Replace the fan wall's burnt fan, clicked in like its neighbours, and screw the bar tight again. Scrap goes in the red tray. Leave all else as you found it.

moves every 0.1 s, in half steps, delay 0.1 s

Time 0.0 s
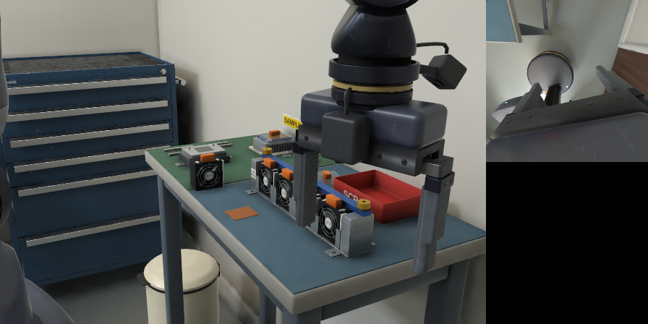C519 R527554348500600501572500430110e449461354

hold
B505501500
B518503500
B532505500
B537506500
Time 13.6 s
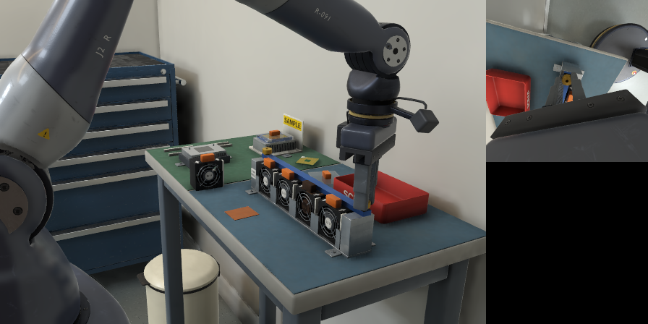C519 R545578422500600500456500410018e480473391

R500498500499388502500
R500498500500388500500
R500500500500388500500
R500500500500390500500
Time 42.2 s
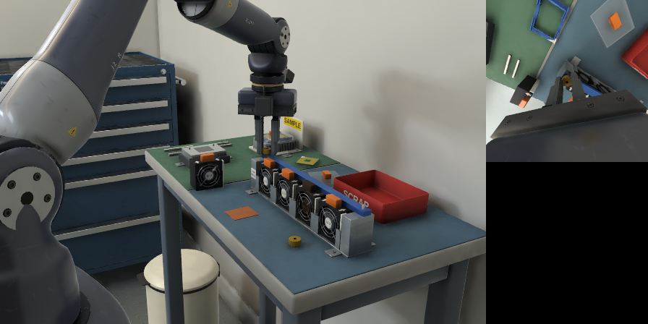C519 R510579490500600500599500487018e468485424

R499498497500390500500
R499498497500388500500
R499498497499390502500
R499500497499388502500
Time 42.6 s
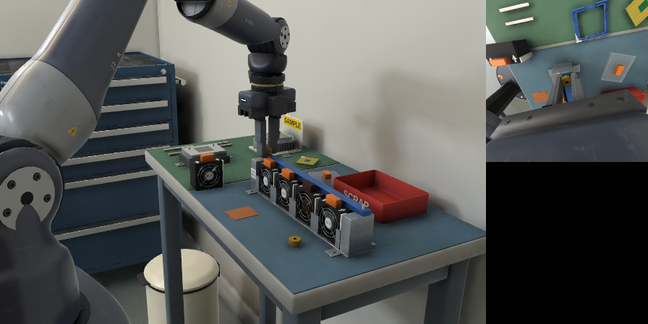C519 R510579490500600500576499565018e468485424

R499500497499388502500
R499500497499390502500
R499500497499390502500
R499500497500388500500
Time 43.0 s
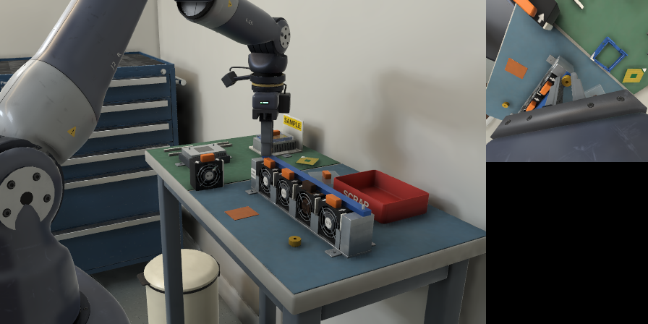C519 R510579490500600500503500600018e468485424

R499498497500394500500
R499496497500418500500
R499494497500448500500
R499494497500474500500
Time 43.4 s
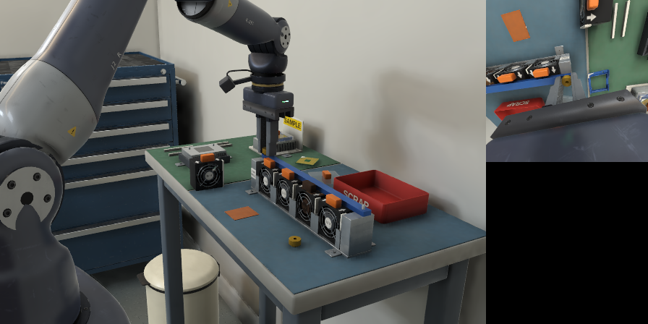C519 R510579490500600501440500580018e468485423

hold
hold
R499496497500516500510
R499498497500538500509
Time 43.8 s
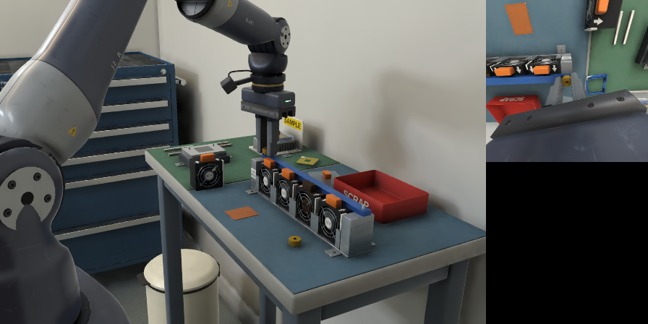C519 R510579490500600501435500576018e468484423

R499498497500570500500
R501500498500596500500
R501500498500608500500
R501498498500610500500
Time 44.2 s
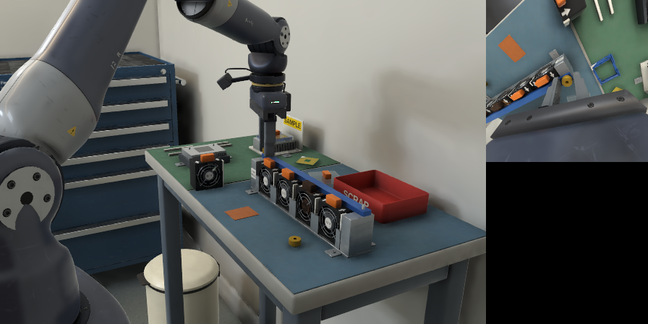C519 R510579490500600500497500600027e468485424

R499498497500612500500
R499498497500610500500
R499498497501610498500
R501498498501612498500
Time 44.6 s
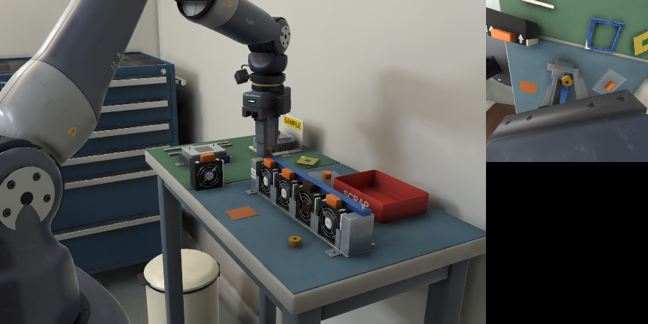C519 R510579490500600500572500569027e468485424

R500498496500612500500
R500500496500610500500
R501500498500610500500
R501498498501610498500
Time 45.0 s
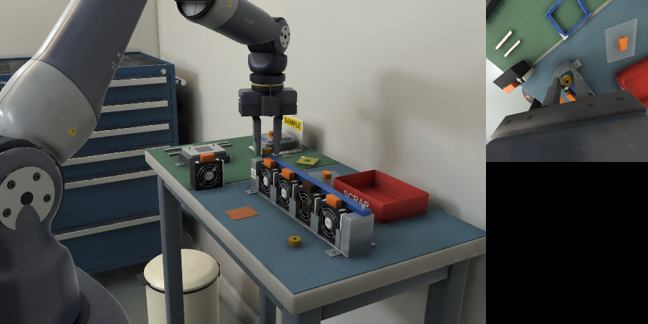C519 R510579490500600500600500493027e468485424

R499498497501612498500
R499498497500612500500
R499498497500610500500
R499498497501612498500
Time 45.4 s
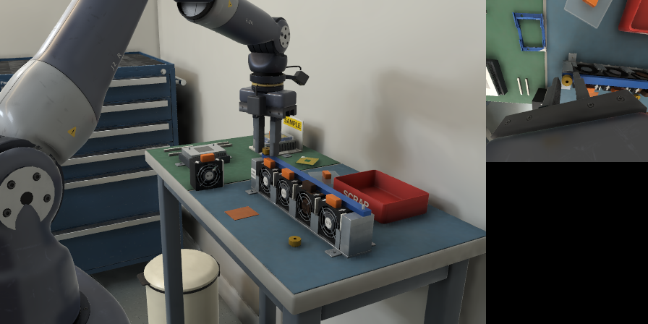C519 R510579490500600499570500428027e468485424

R499498497503612499500
R501498498503612499500
R501498498500612500500
R499498497500610500500
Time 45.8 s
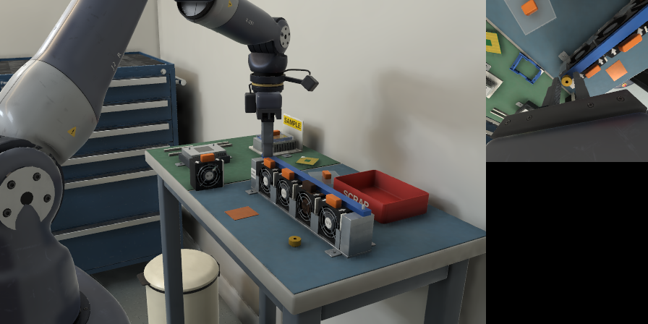C519 R510579490500600500493500400027e468485424

R499498497501610498500
R499498497501612498500
R499498497500610500500
R501498498502608501500
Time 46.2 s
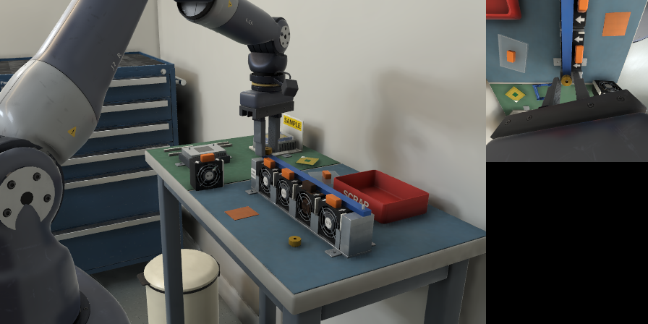C519 R510579490500600500422500438027e468485424

R501498498501582498500
R499498497501548498485
R499498497500508500500
R499498497500472500500
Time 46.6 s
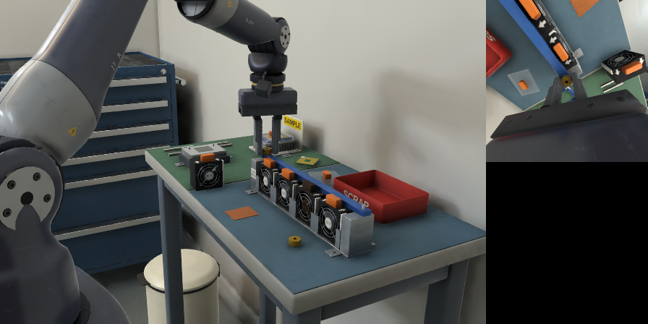C519 R510579490500600500402500482018e468485424

R499498497500434500500
R499498497499404502500
R499498497499390502492
R499498497499388502500
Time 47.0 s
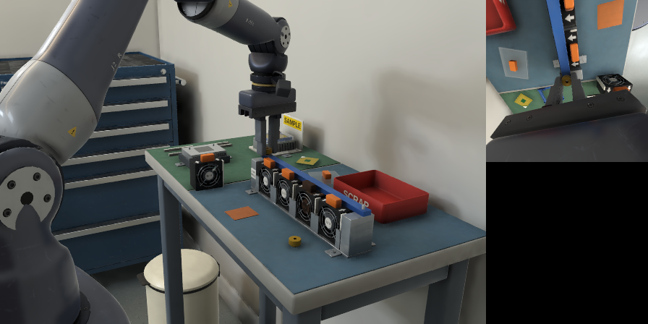C519 R510579490500600500424500435018e468485424

R499498497499388502500
R499498497499388502500
R499498497499388502500
R499498497499390502500
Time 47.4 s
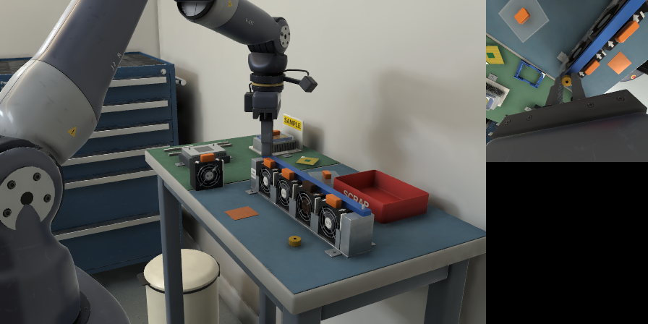C519 R510579490500600500498500400018e468485424

R499498497499388502500
R499498497499388502500
R499498497499388502500
R499498497500390500500
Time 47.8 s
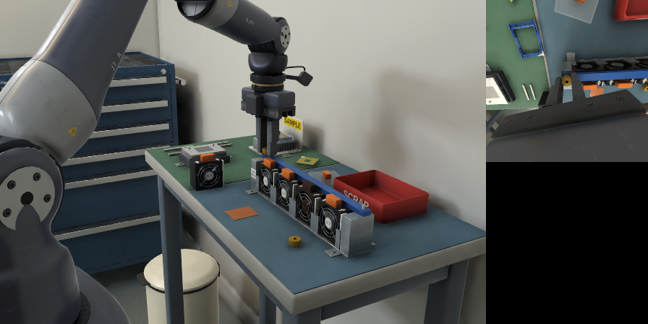C519 R510579490500600500573500432018e468485424

R499498497500390500500
R499498497500388500500
R499498497500388500500
R499500497499388502500
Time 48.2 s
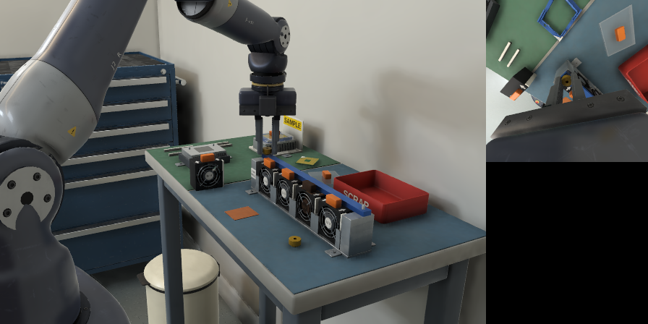C519 R510578490500600500600500508018e468485424

R499500497497388501500
R499500497500388500500
R499500497500388500500
R499500497499390502500
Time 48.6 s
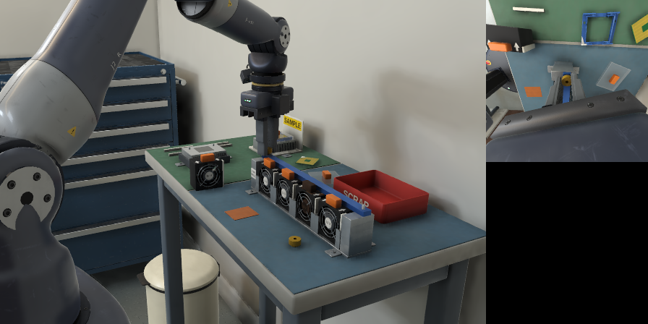C519 R510578490500600500561499579018e468485424

R499500497499390502500
R499500497500388500500
R499500497500388500500
R499498497499392502500
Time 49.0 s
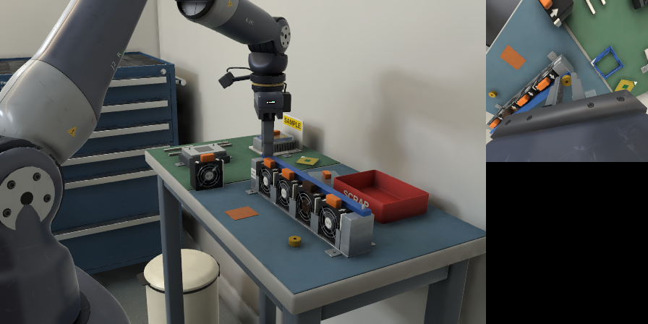C519 R510578490500600501482499598018e468485424

R499496497499418502500
R499494497500450500500
R499494497500476500500
hold
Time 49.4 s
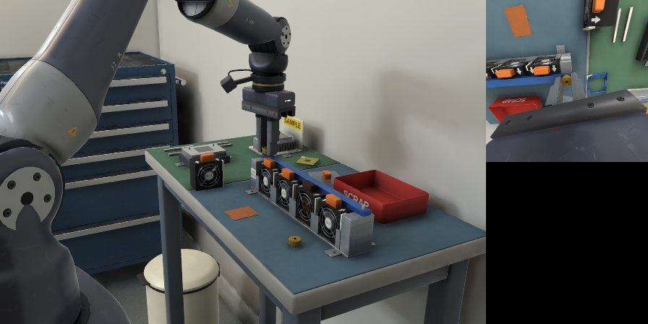C519 R510578490500600500435500576018e468485424

hold
R499496497500516500510
R499498497500538500509
R499498497500570500500
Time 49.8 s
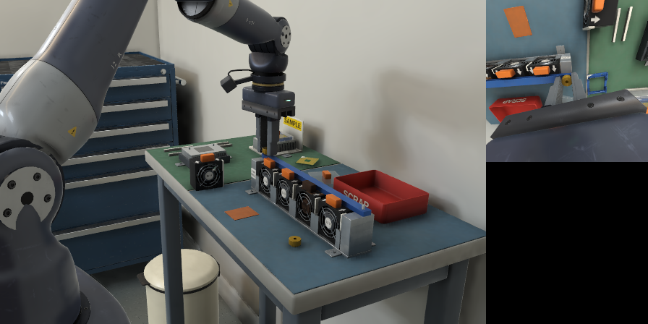C519 R510578490500600500441500580024e468485424

R501500498501596498500
R501500498501608498500
R499498497500612500500
R499498497500612500500
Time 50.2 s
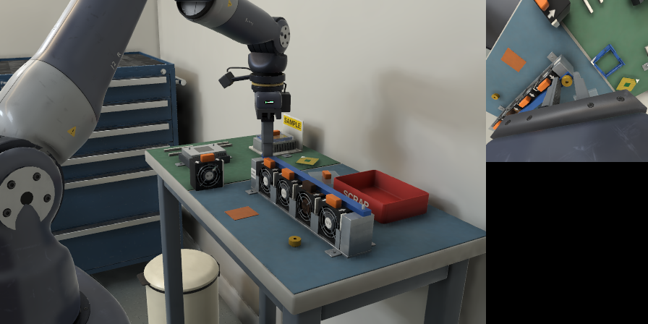C519 R510578490500600500508500600027e468485424

R499498497500610500500
R499498497501610498500
R501498496501612498500
R501498498500612500500
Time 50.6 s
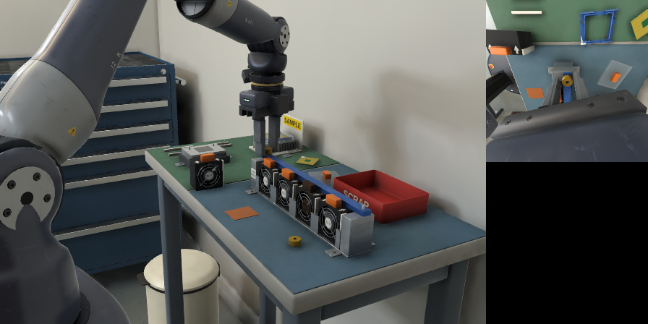C519 R510578490501600500585500553027e468485424

R501498498500612500500
R499500497501610498500
R499500497501612498500
R499498497502612501500
